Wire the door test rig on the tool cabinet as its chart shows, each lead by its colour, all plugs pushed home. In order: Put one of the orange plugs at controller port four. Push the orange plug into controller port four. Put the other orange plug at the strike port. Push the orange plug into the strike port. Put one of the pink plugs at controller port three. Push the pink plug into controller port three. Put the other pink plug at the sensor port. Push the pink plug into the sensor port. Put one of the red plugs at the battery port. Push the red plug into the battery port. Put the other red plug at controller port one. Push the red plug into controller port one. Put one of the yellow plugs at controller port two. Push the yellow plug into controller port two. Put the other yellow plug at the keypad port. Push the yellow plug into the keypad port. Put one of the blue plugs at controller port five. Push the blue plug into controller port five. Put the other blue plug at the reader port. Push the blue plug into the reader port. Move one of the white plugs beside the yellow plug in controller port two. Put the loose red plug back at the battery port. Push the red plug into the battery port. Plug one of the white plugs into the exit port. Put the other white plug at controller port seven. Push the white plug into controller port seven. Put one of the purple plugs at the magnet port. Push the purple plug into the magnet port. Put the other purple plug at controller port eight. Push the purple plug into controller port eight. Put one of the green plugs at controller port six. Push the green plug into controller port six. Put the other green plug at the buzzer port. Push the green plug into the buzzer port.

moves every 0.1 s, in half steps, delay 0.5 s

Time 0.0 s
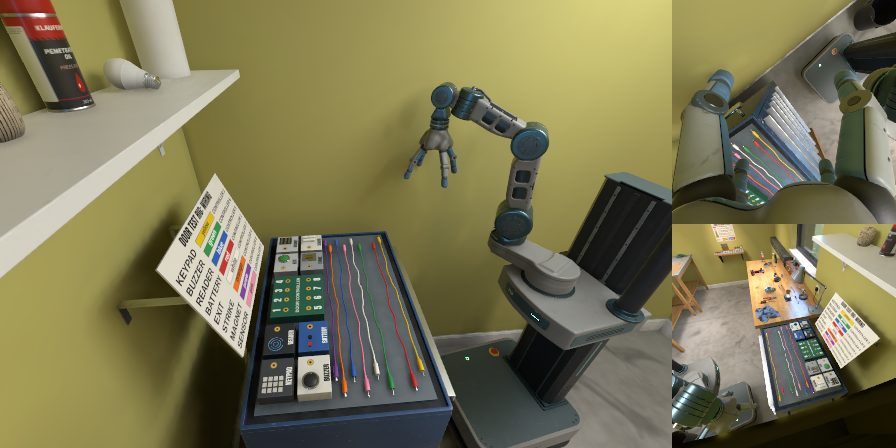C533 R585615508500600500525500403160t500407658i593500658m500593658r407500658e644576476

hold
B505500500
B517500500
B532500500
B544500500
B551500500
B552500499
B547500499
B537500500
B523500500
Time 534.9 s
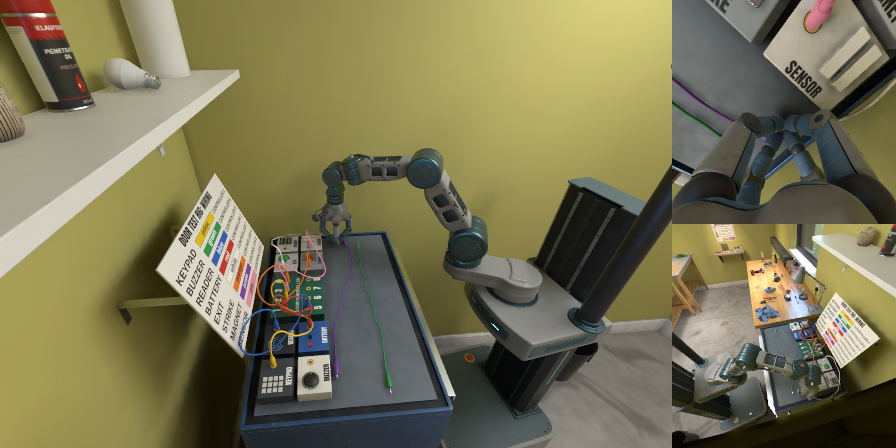C533 R498670483500600500496500600005t500488659i514500657m500512660r486500658e564590458

Rt500509495i486500493m500485492r513500493
Rt500510494i485500492m500484491r515500492
Rt500511494i484500491m500483490r516500491
Rt500512494i483500491m500482490r517500491
R500496500t500513493i482500490m500481488r518500490
R500492500i480500489m500479488r519500489
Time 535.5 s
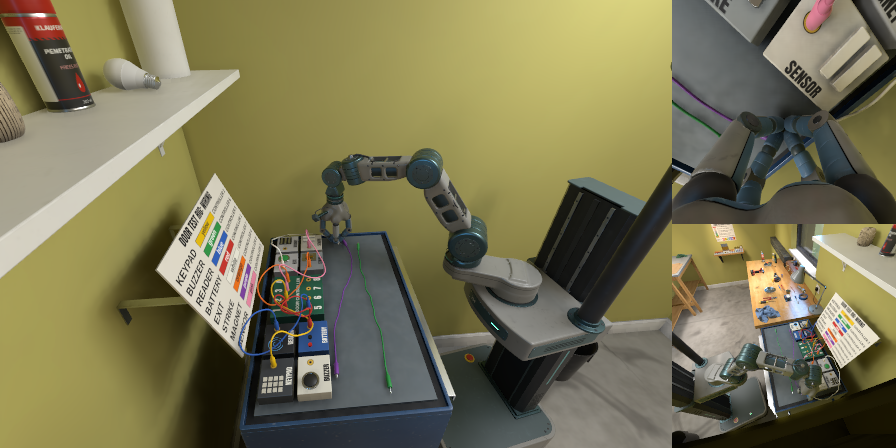C533 R498670483500600500496500600005t500488658i513500657m500512658r487500658e564590458

R502478499502498506500t500514492i479500488m500478487r520500488
R501458498504494515500t500515491i478500487m500477486r522500487
R501430498510490528500t500516491i477500486m500476485r523500486
R501406496516484543500t500516490i476500485m500475484r524500485
R496392493521478552500t500517490i475500484m500474483r525500484
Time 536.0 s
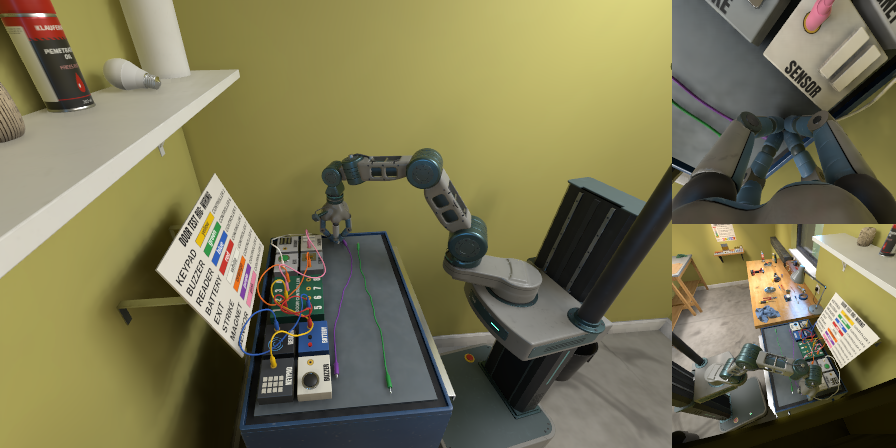C533 R498670483500600500496500600005t500488658i513500658m500512658r487500658e564590458

R491384490524476556500t500518489i474500483m500473482r526500483
R484384488526476557500i473500483m500472481r527500483
R479388485528476555500t500519488i472500481m500471480r528500481e594490472
R472392481527478551500t500520488i471500481m500470479r529500481e571496480
R459400474525482545500t500521487i470500480m500469478r530500480
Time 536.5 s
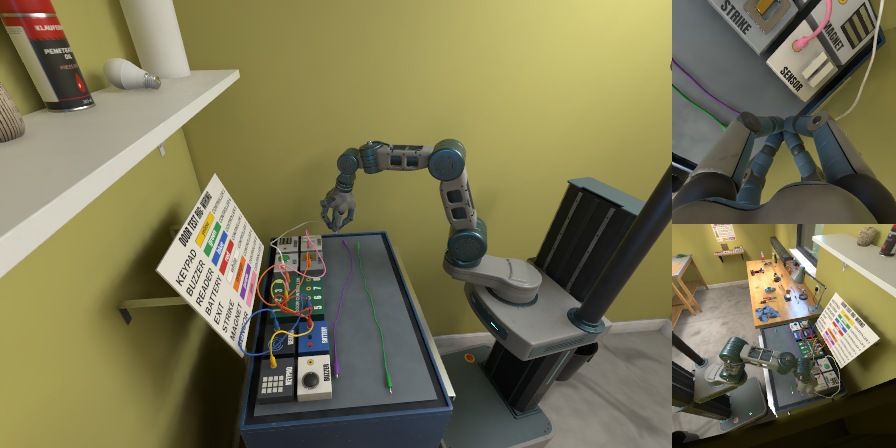C533 R497653483475596507488489599005t500488658i513500658m500512658r487500658e577581454

R446410463521482538500i469500479m500468477r531500479
R435418452517484532500t500522486i468500478m500467476r532500478
R432422449515484531500t500523485i467500477m500466475r533500477
R432424444514486529500i466500476m500465474r534500476
R438428434513486525500t500524484i465500475m500464473r535500475
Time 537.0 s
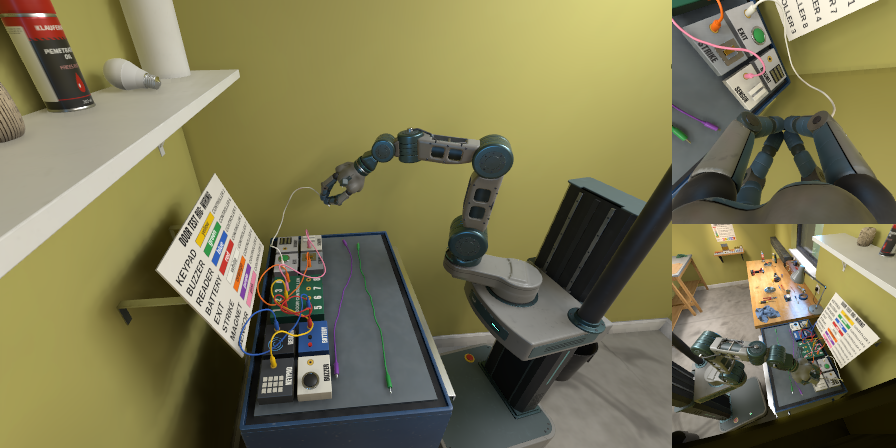C533 R490622479430569517481459589005t500488658i513500658m500512658r487500658e603576445

R447438421512486521500t500525483i464500473m500463471r536500473
R456446409509486516500
R463450398508484512500t500526482i463500471m500461469r537500471
R470462394505486509500t500527481i462500470m500461468r538500470
R479476394504488505500i461500469m500460467r539500469
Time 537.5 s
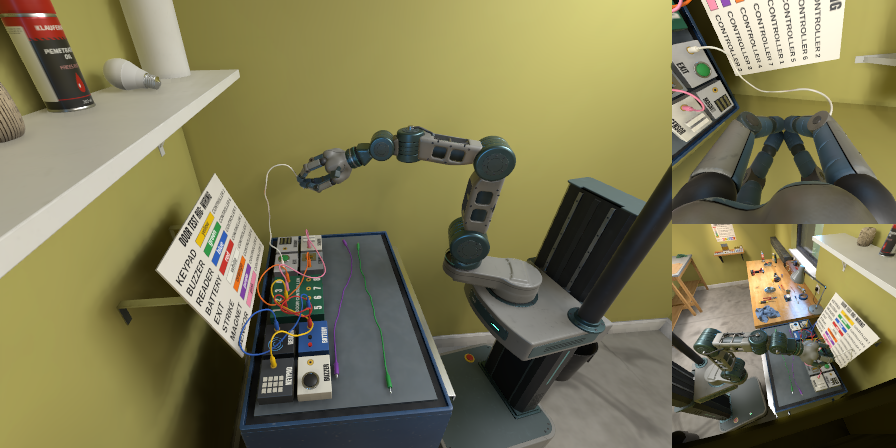C533 R473600465411544514483441579005t500488658i513500658m500512658r487500658e602576442

R488496389501488502500t500528480i460500468m500459466r540500468
R496518389498490501500i459500467m500458465r541500467
R503538399498492499500t500529479i459500466m500457464r541500466
R509554414499494496500t500530478i458500465m500457463r542500465
R513568442498498494500
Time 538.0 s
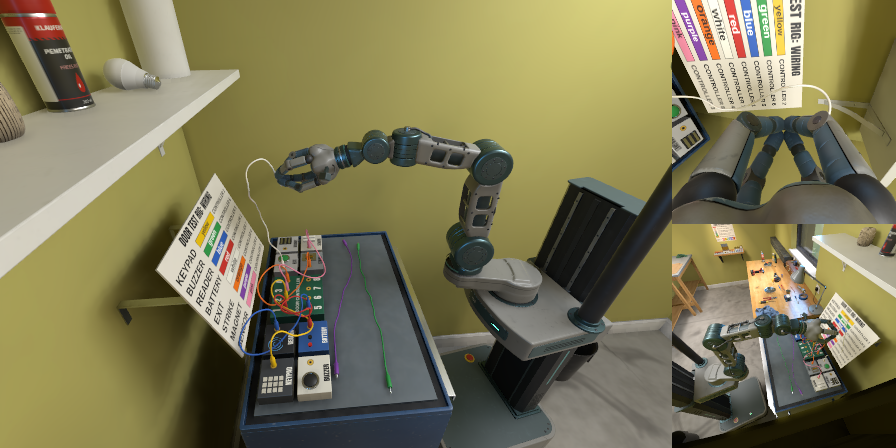C533 R463587439405532504481434572005t500488658i513500658m500512658r487500658e596576436

R515580471498502494500
R514588490500504494500
R515592500500504494500
R517590501500504494500
R521584507500504494500
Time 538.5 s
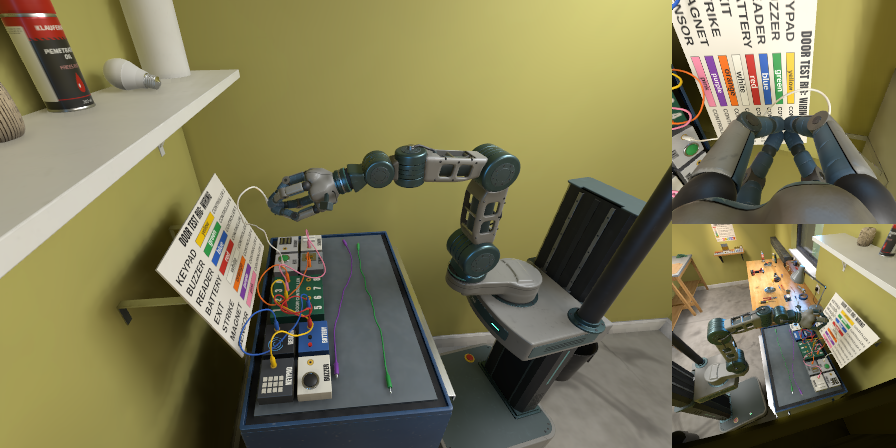C533 R463596413406534497474435571005t500488658i513500658m500512658r487500658e595576427

R525576508502504493500
R531568508500504494500
R535562507501504496500
R538560508501502496500
R538558508501502496500
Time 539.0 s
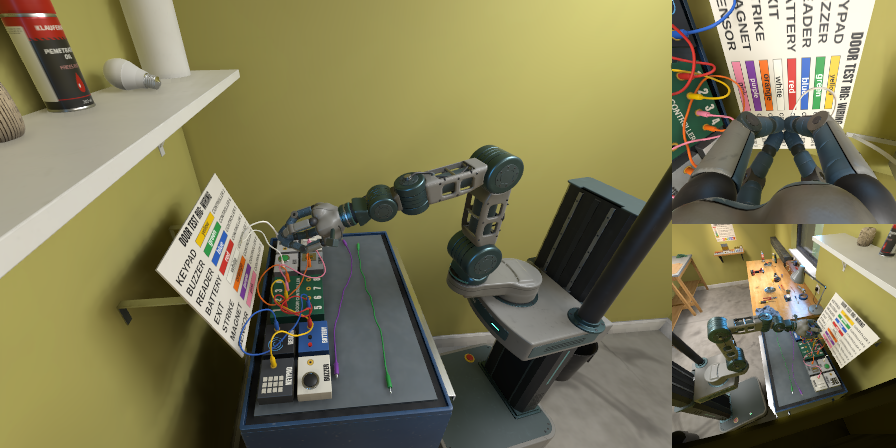C533 R467619411408539500473436572005t500488658i512500658m500512658r487500658e596576425

R536554509
R531546506501502498500
R522532504
R513518503
R504508501
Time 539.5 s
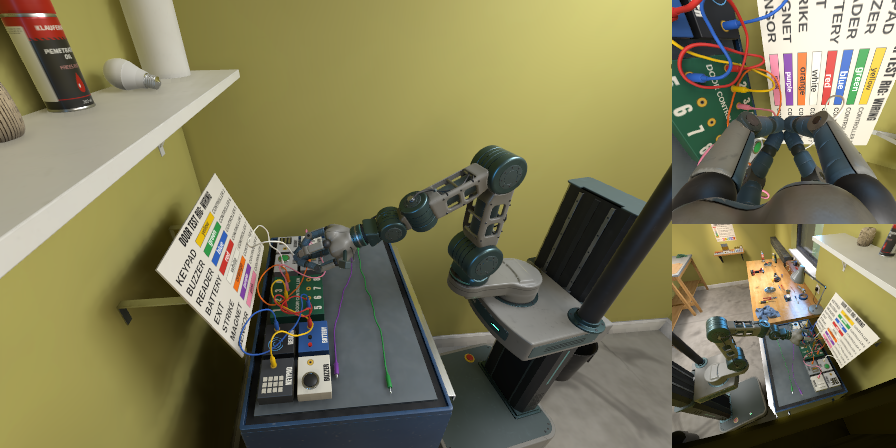C533 R476636414409542503473436572005t500488658i512500658m500512658r487500658e597576424

hold
hold
hold
hold
hold
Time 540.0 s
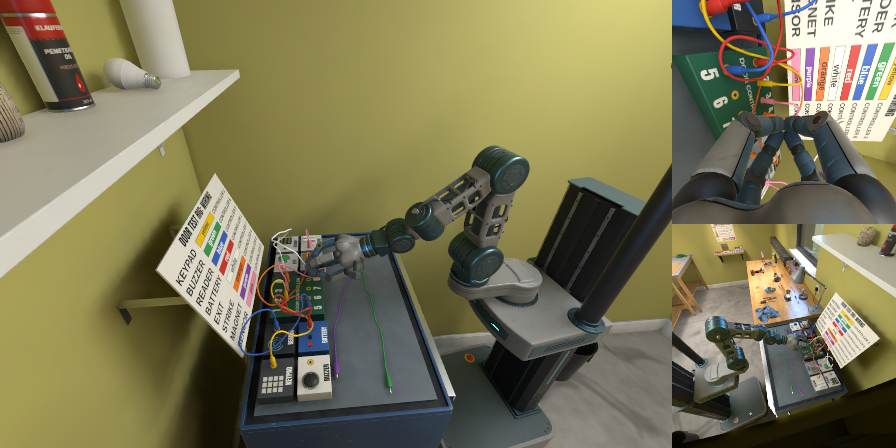C533 R482645415410543504473436572005t500488658i512500658m500512658r487500658e599576423

hold
hold
hold
hold
hold
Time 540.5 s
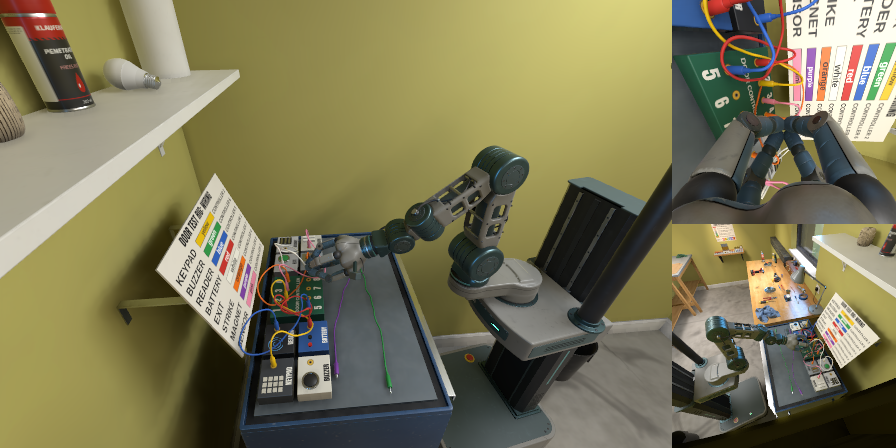C533 R482646415410544504473436572005t500488658i512500658m500512658r487500658e598576423

R494508502
R488520501
R482530503
R480536502
R484536500
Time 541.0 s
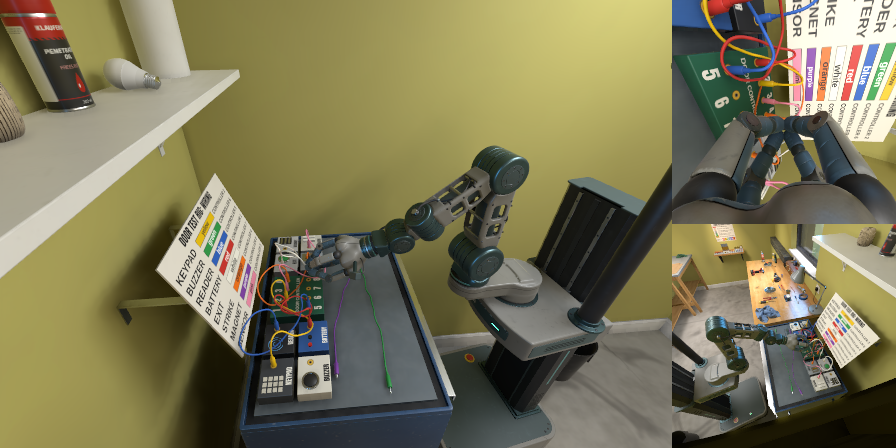C533 R482646415410544504472436572005t500488658i512500658m500512658r487500658e598576423

R490532501
R494522502
R498514501
hold
R500502500
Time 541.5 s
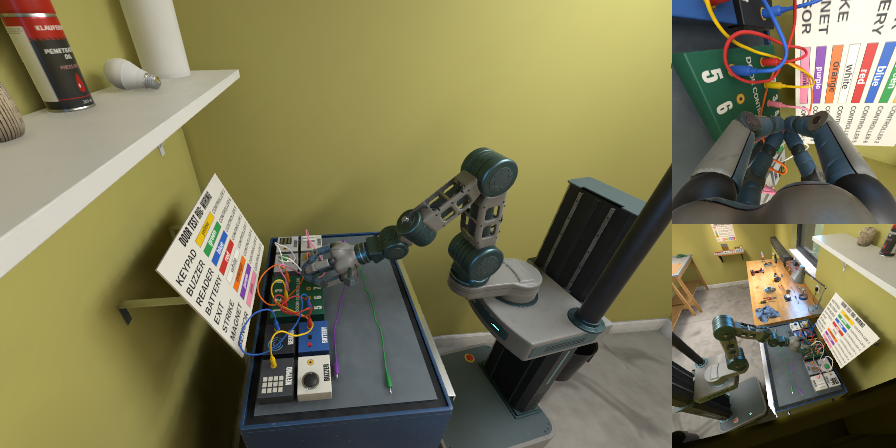C533 R478652415410544504472436572005t500488658i512500658m500512658r487500658e591576422

hold
hold
hold
R502504499
R504510499
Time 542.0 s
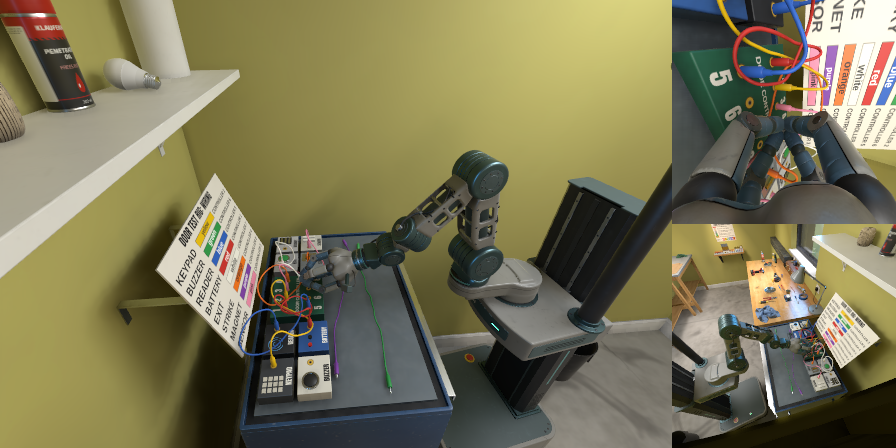C533 R477657416410544504472436572005t500488658i512500658m500512658r487500658e586577420

R506512498
R506512498
R506510500
R504510501
hold
hold
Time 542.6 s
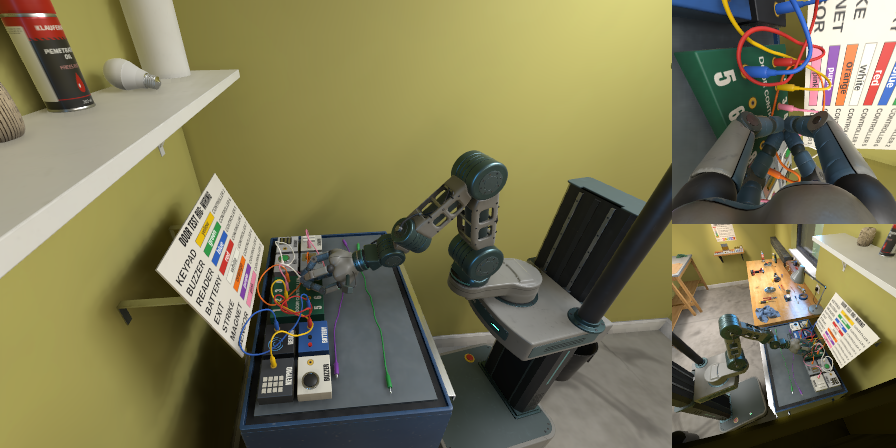C533 R478658415410544504472436572005t500488658i512500658m500512658r487500658e585578420

hold
hold
R504502501
hold
R504502501
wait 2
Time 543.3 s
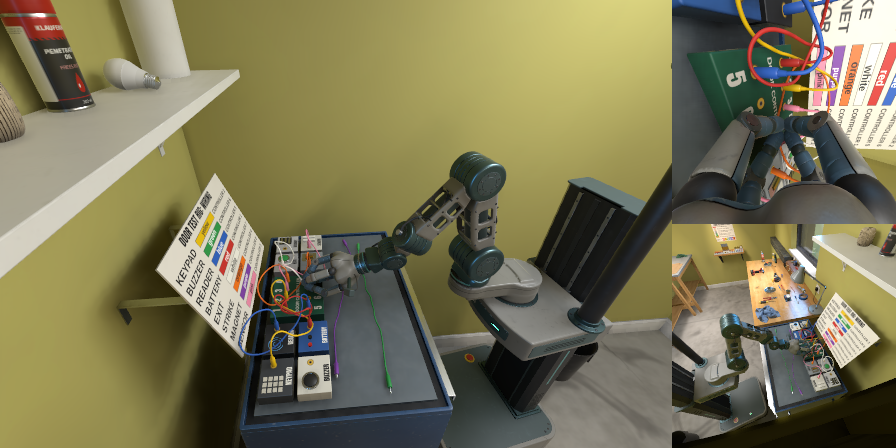C533 R479660415410544504473436572005t500488658i512500658m500512658r487500658e584578419

R504502501
hold
hold
hold
hold
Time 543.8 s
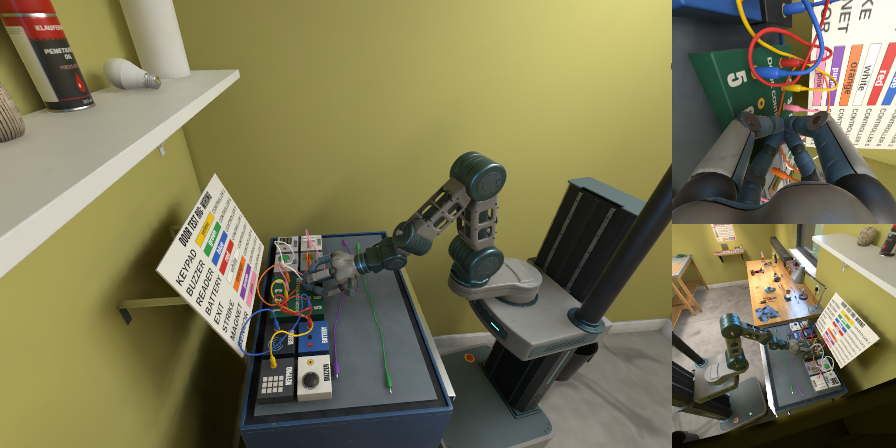C533 R479660415410543504473436572005t500488658i512500658m500512658r487500658e584578419

hold
hold
hold
hold
hold
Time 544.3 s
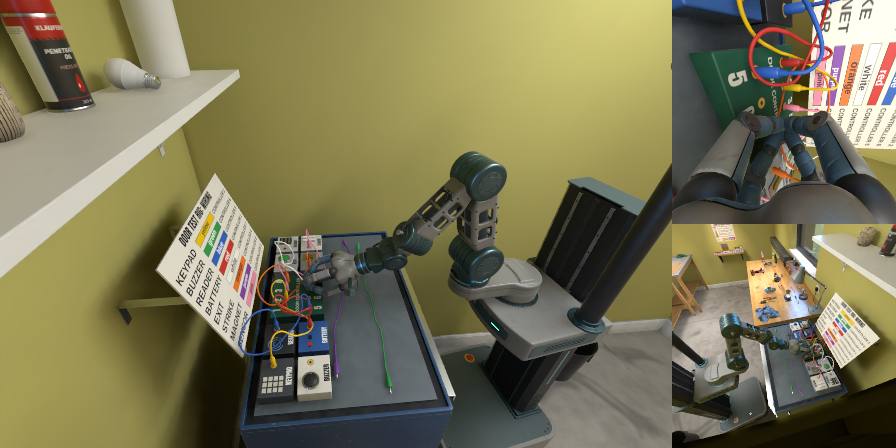C533 R479660415410544504473436572005t500488658i512500658m500512659r487500658e584578419

hold
R500502500
hold
hold
R500502500
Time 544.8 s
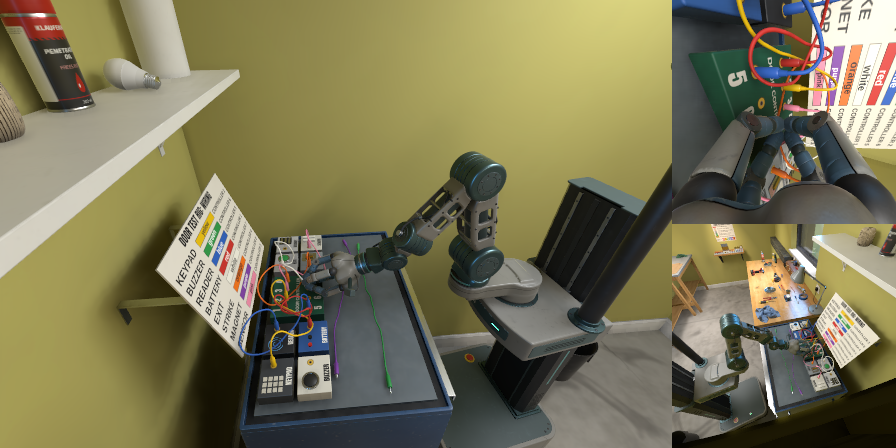C533 R479660415410543504473436572005t500488658i512500658m500512659r487500658e584578419

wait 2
Rt500523485r535500474
Rt500489500i472500482m500471481r493500500
Rt500490498
Rt500490498
Rt500494500i472500481r494500501
Rt500501501r499500500
Rt500503502r502500500
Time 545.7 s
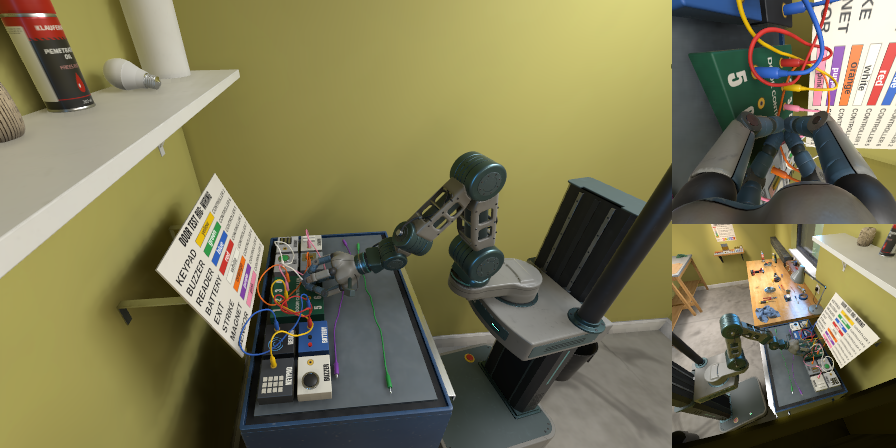C533 R479660415410543504473436572005t500488658i512500658m500512659r487500658e584578419

hold
hold
hold
hold
hold
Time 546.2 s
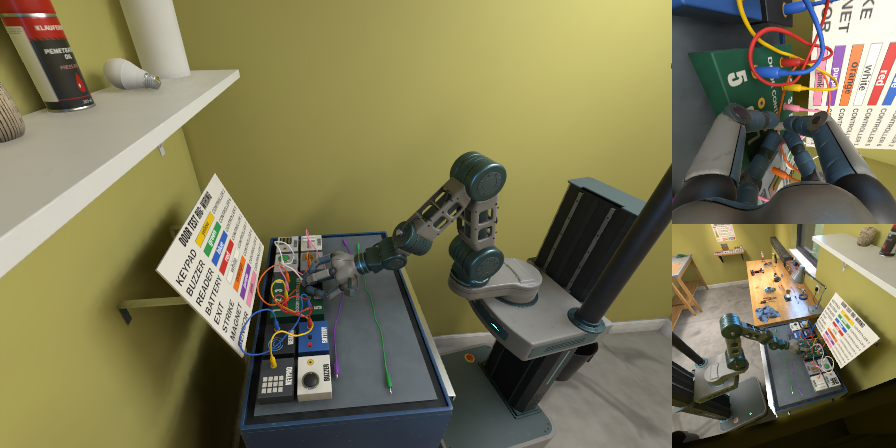C533 R479660415410544504473436572015t500478656i512500658m500512659r480500658e584578419

hold
hold
hold
hold
hold
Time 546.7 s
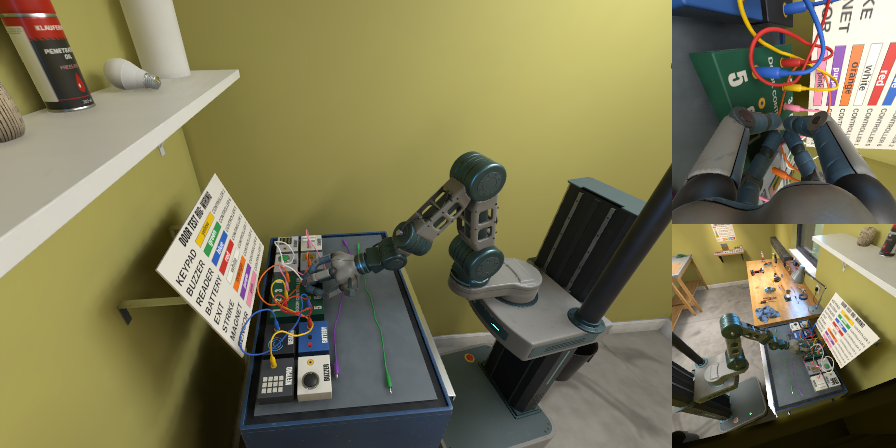C533 R479660415410544504473436572012t500481657i512500658m500512659r482500658e584578419

hold
hold
hold
hold
hold
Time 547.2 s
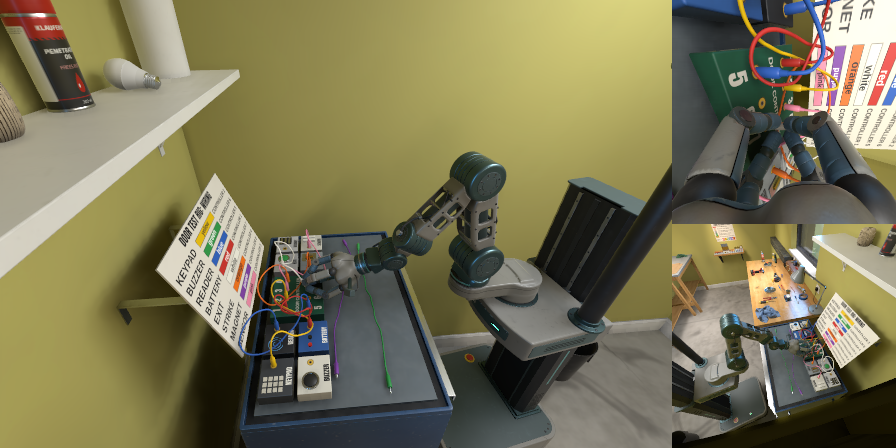C533 R479660415410544504473436572012t500481657i512500658m500512659r482500658e584578419

hold
hold
hold
hold
hold
hold
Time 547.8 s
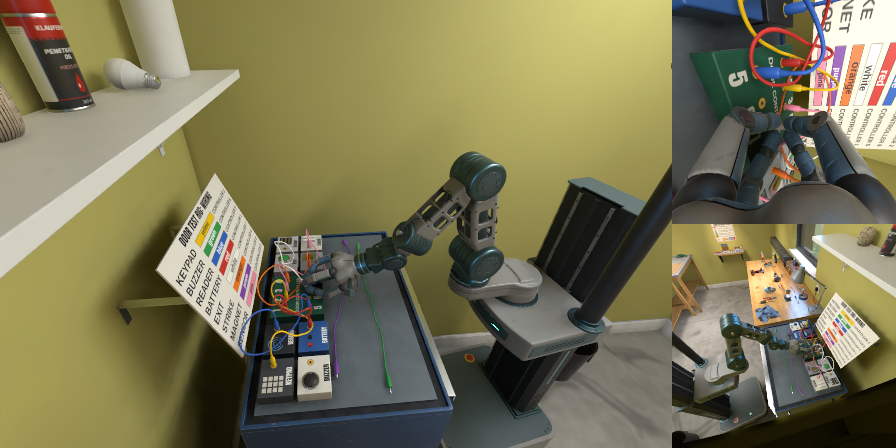C533 R479660415410544504472436572012t500481657i512500658m500512659r482500658e584578419

hold
hold
hold
hold
hold
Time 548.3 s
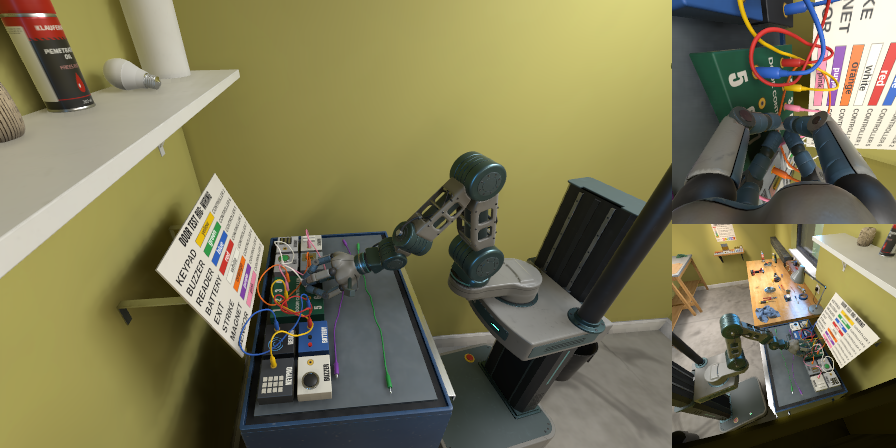C533 R479660415410544504473436572012t500481657i512500658m500512659r482500658e584578419

hold
hold
hold
hold
hold
hold
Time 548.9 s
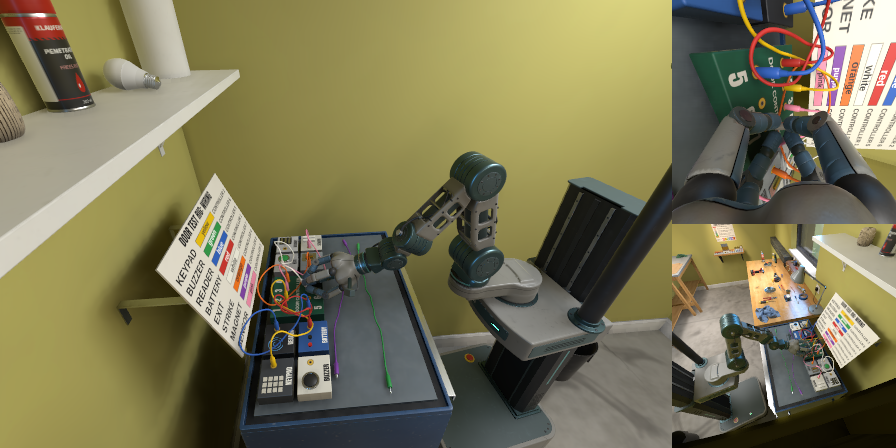C533 R479660415410544504472436572012t500481657i512500658m500512659r482500658e584578419

hold
hold
hold
hold
hold
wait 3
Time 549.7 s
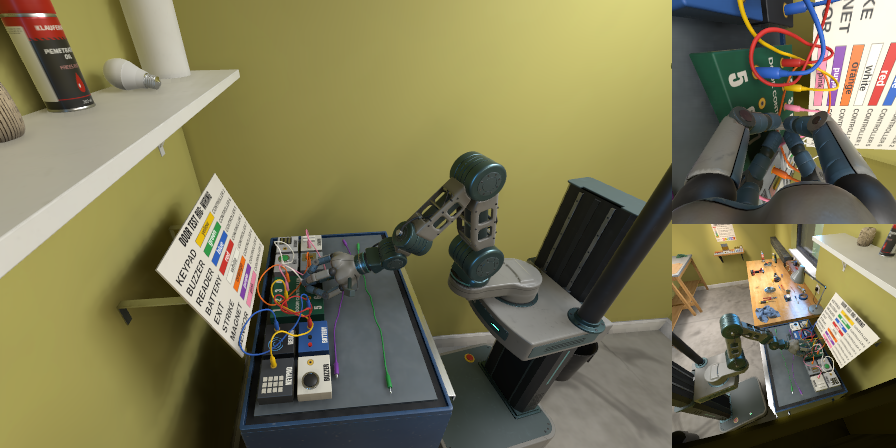C533 R479660415410544504472436572012t500481657i512500658m500512659r482500658e584578419

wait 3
R502498499499500498500
R504496501
R508496500501500496500
R512496499501500496500
R514496498501500496500
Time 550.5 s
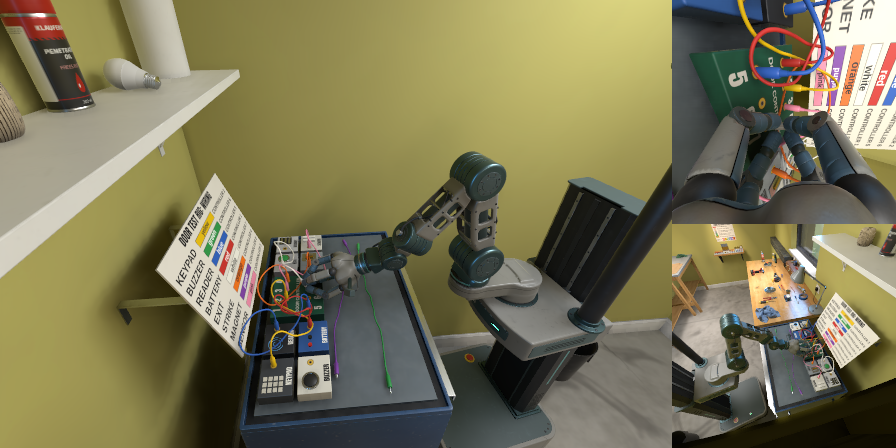C533 R479660415410544504473436572012t500481657i512500658m500512659r482500658e584578419

R515498500498500494500
R513498501
R511500501499500496500
hold
hold
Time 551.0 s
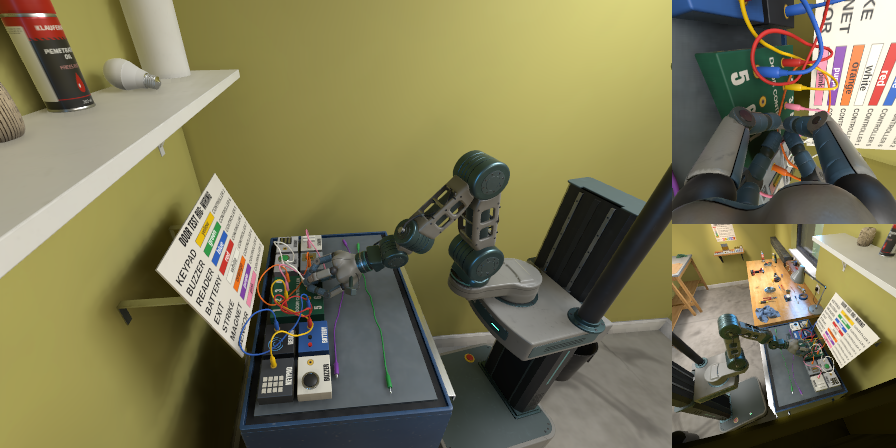C533 R480660415411546504471437572012t500481657i512500658m500512659r482500658e587577420

hold
hold
hold
hold
Rt500509500r507500500
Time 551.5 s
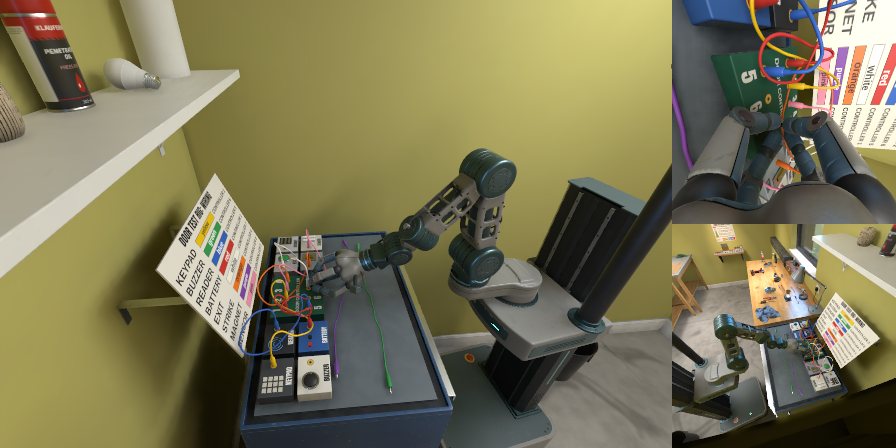C533 R484659415413549504469438572013t500481657i510500656m500513659r482500658e590577421

Ri480500488m500477487
Rr507500500
Ri480500487
R500500500
hold
hold
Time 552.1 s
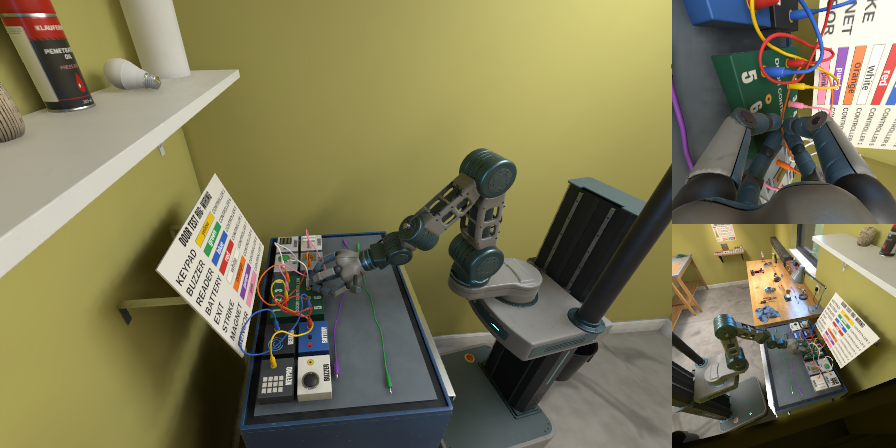C533 R484659415413549504469439572009t500485658i510500656m500513659r485500658e590577421

hold
hold
hold
hold
R498502501
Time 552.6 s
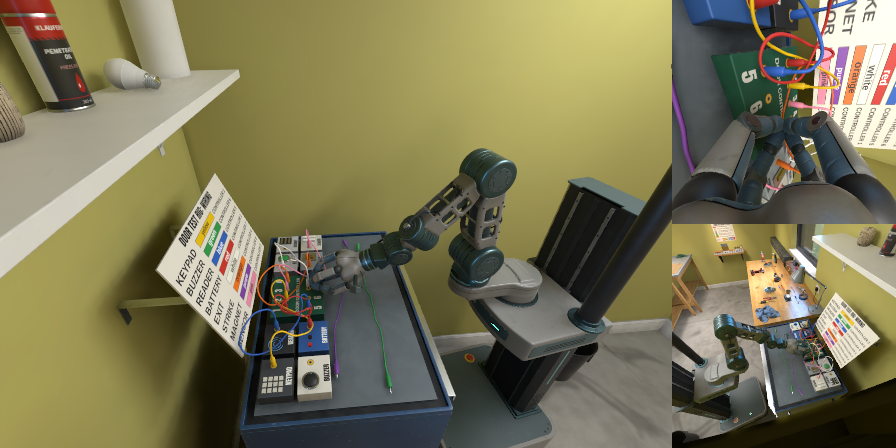C533 R484659415413549504469439572007t500488659i510500656m500513660r488500658e590577421

R498506501
R501508502
R501508502
R501508502
R500510500
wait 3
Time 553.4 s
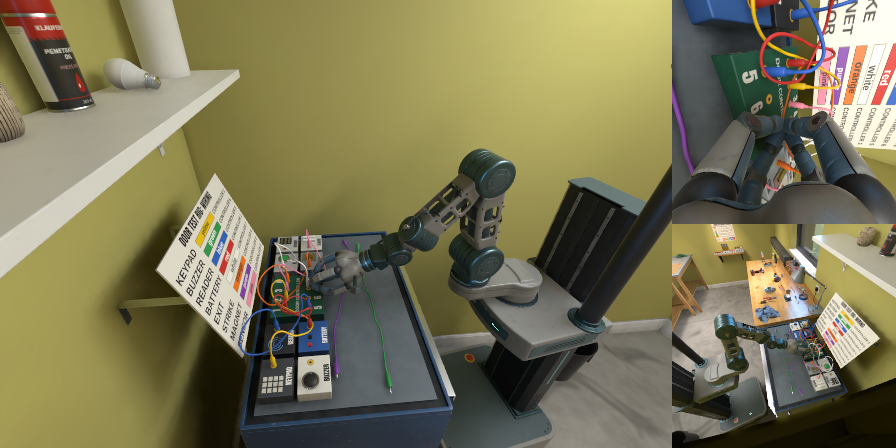C533 R483660415413548504469438572007t500488659i510500656m500513660r488500658e589577421

hold
hold
hold
hold
hold
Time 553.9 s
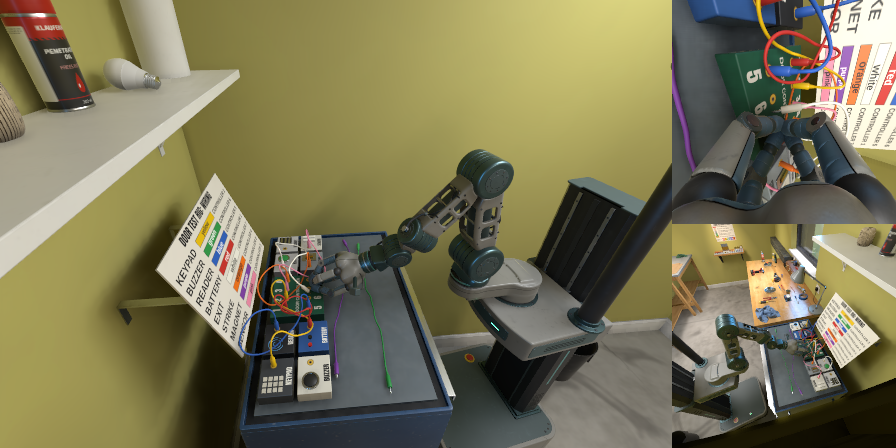C533 R483661415413549504469438572004t500488659i507500655m500511659r488500659e588577420

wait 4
Rt500494499i502500500m500496496r493500500
Rt500490499i509500501m500507500
Rm500507500r493500500
Ri510500502m500507500r493500500
Ri509500502m500507500r496500499
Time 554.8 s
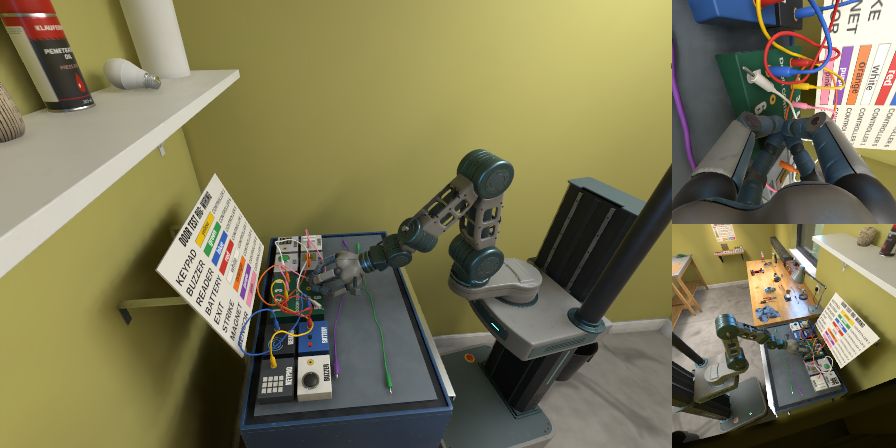C533 R483661415413549504469438572004t500488659i507500655m500511659r488500659e588577420

Rm500505499
hold
hold
hold
hold
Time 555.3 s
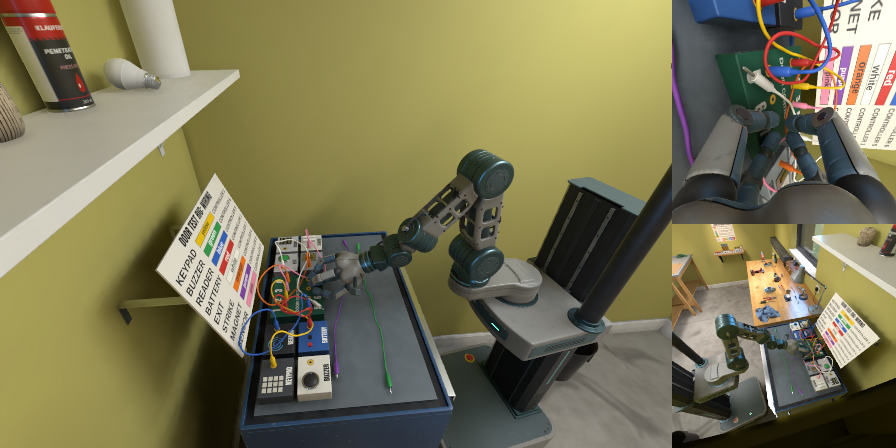C533 R483661415413549504469438572021t500478658i517500656m500518658r479500659e588577420

hold
hold
hold
hold
hold
hold
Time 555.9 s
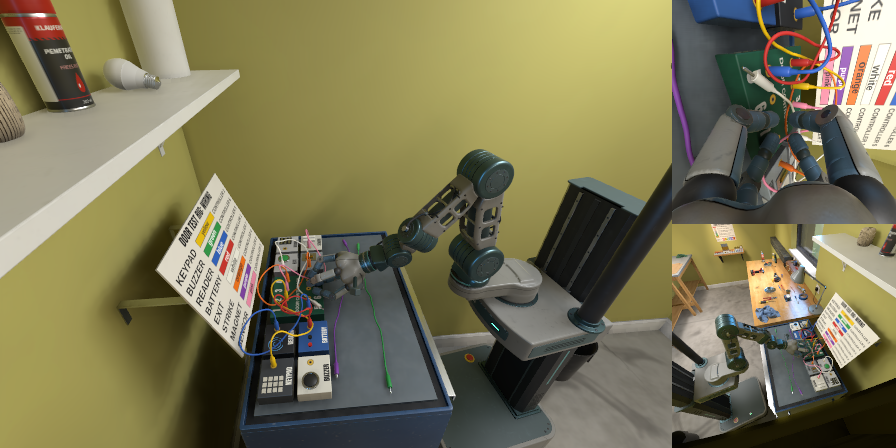C533 R483661415413549504469438572025t500478658i522500657m500522657r478500658e588577420

hold
hold
hold
hold
hold
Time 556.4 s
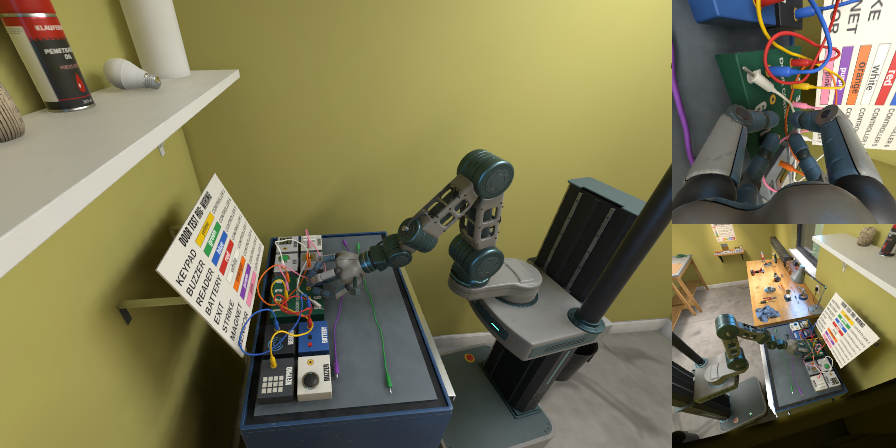C533 R483661415413549504469438572025t500478658i522500657m500522657r478500658e588577420

hold
hold
hold
hold
hold
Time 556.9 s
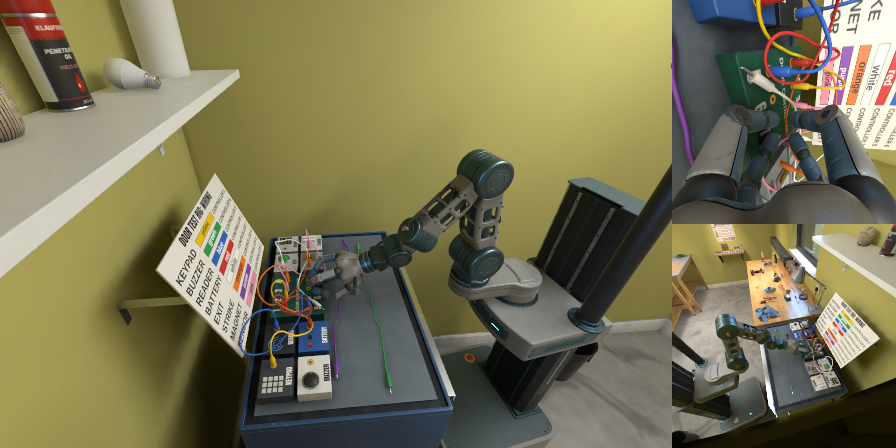C533 R483661415413549504469438572025t500478658i522500657m500522657r478500658e588577420

hold
hold
R496494499502496491500t500499500i501500500m500501500r499500500
R489486499501492483500
R481478497503488472500
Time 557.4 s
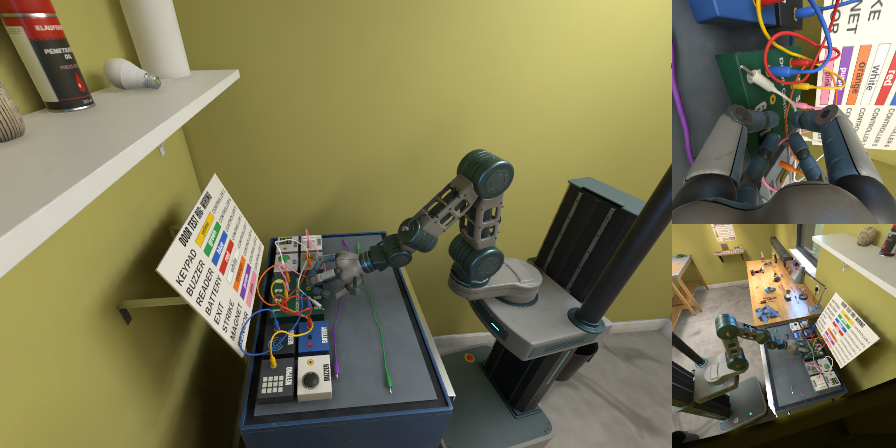C533 R483661415413549504469438572025t500478658i522500657m500522657r478500658e588577420

R478474494502482464500
R475478492501478460500
R476486496502476462500
R479492498502480468500
R485496498500486477500
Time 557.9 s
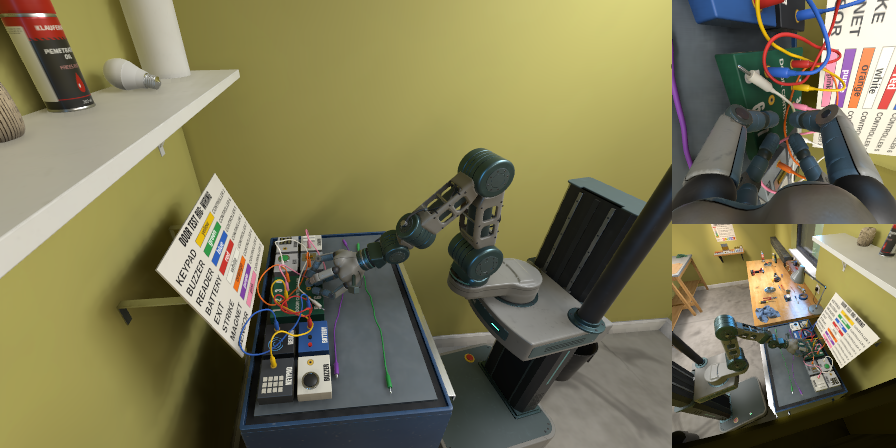C533 R482660415416554502463440571026t500477658i523500657m500522657r478500658e590577422

R493498498499492488500
hold
hold
hold
hold
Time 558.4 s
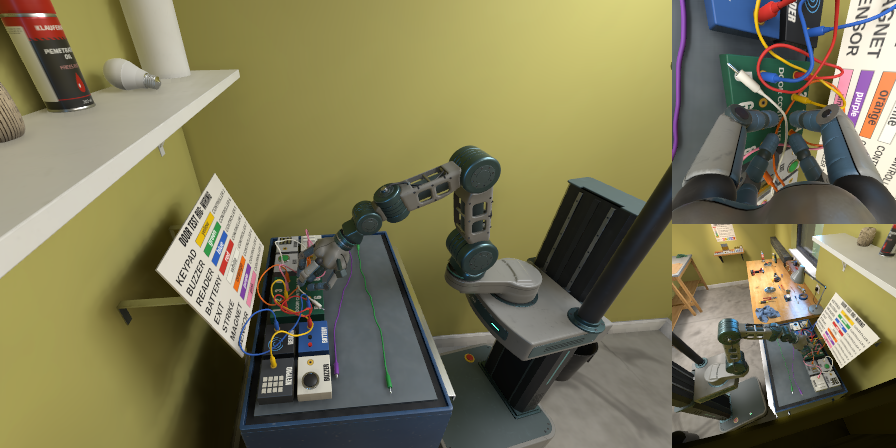C533 R477656413438578491434454560027t500477658i523500657m500523657r477500658e584578428

R496504499
R491510498
R487516497
R485520498
R487518499
R489514499
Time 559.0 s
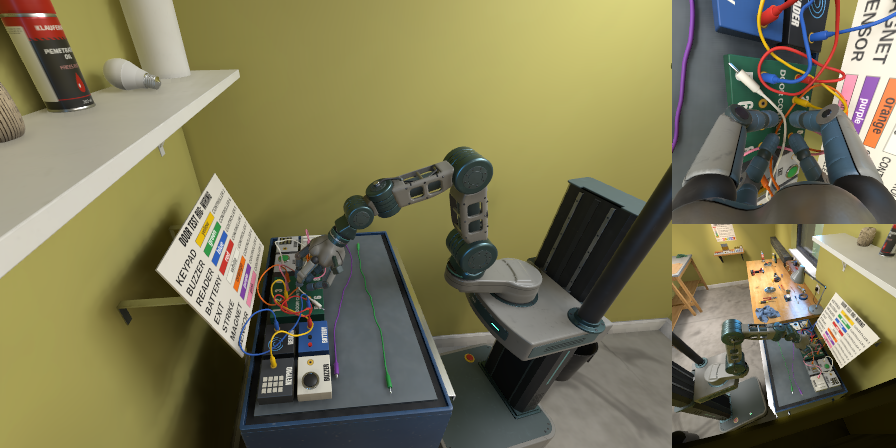C533 R476656413442581489430458558027t500477658i523500657m500523657r477500658e581578429

hold
hold
hold
hold
hold
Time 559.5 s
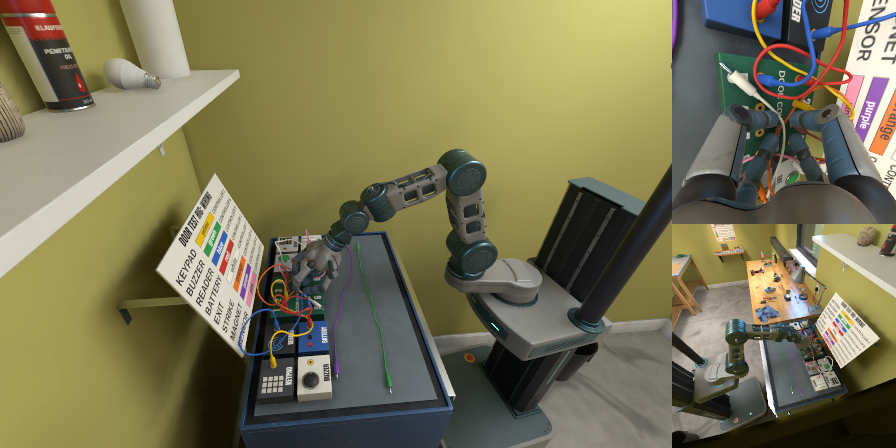C533 R473660412442581489430458558027t500477658i523500657m500523657r477500658e577580428

Rt500505500i495500500m500495500r505500500
R500500500
Rt500505500m500495500r505500500
Rt500506500i495500500m500495500r506500500
Rt500505500i495500500m500495500r506500500
Rt500506500i495500500m500495500r506500500
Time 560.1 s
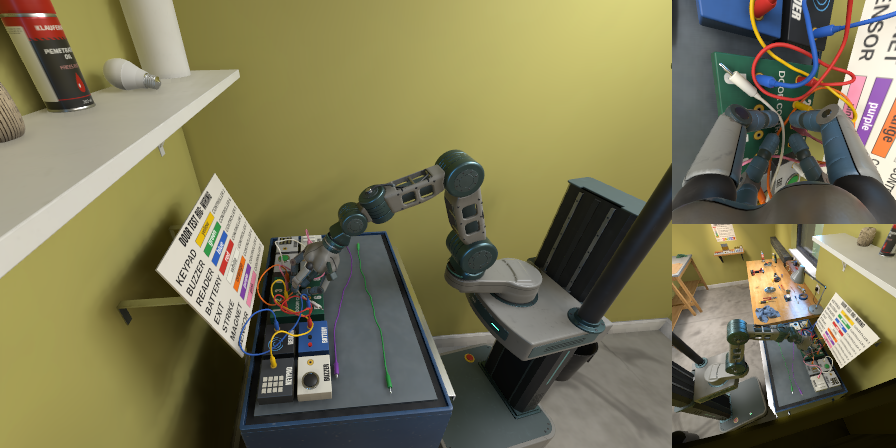C533 R473661412442581489430458558027t500477658i523500657m500523657r477500658e576580428

Rt500506500i495500500m500495500r506500500
Rt500506500i495500500m500495500r506500500
Rt500506499i495500500m500495500r506500499
Rt500507499i494500500m500494500r508500499
Rt500508498i493500499m500493499r509500498
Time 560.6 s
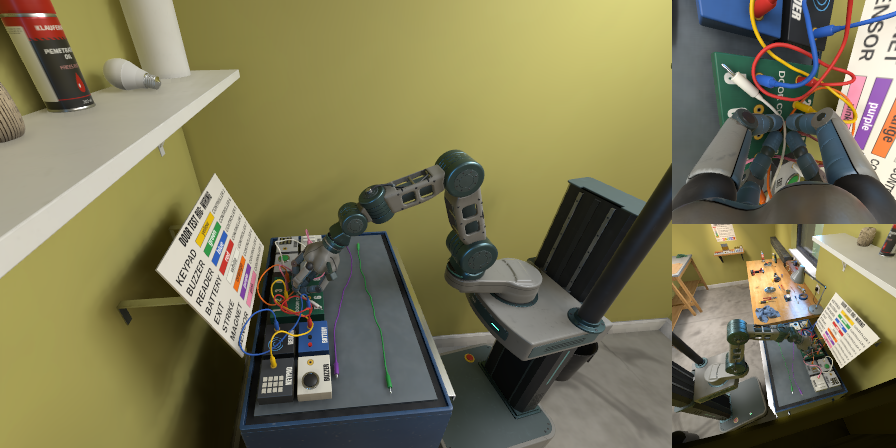C533 R473661412442581489430458558012t500485658i516500657m500516658r485500658e576580428

Rt500509498i492500498m500492498
Ri490500498m500490498r509500497
Rt500507497i493500497m500493497r509500496
Rt500514493i483500491m500483491r519500490
Rt500521488i474500484m500474484r528500483
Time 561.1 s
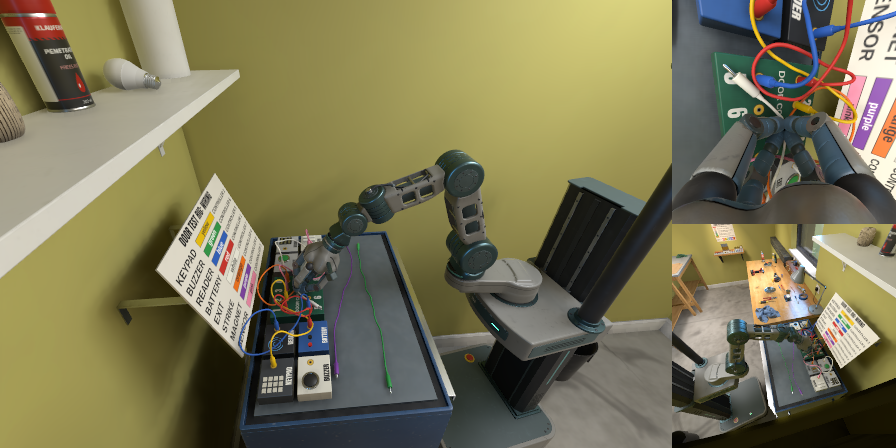C533 R473661412442581489430458558003t500490659i512500659m500512659r489500660e576580428

Rt500524485i469500479m500469479r534500478
hold
Rt500523486i470500480m500470480
hold
hold
R502496501t500520488i473500483m500474483r529500482
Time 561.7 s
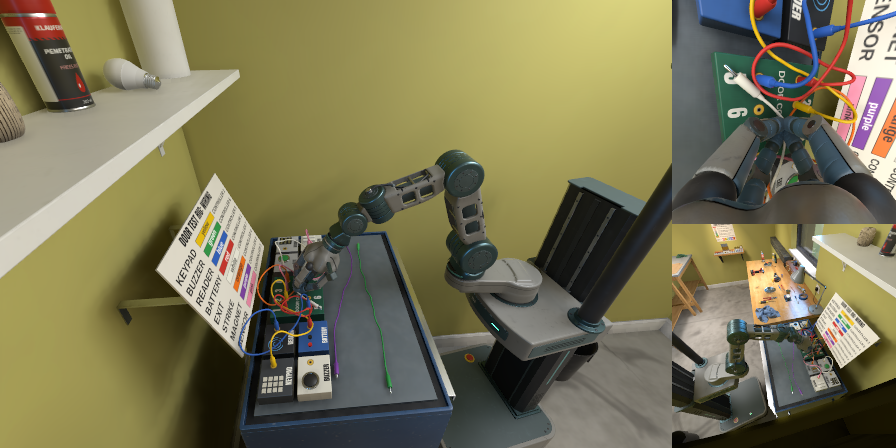C533 R473661412442581489430458558000t500492660i510500660m500509660r490500661e576580428

R504494501t500507493i488500491m500488491r513500490
Rt500491498i505500496m500506496r495500495
R500498500499502498500t500488498i511500498m500512498r489500497
R495496504500508492500
R493496506503514487500
R493500504503510489500
R494506500501504496500
R494508502r499500500
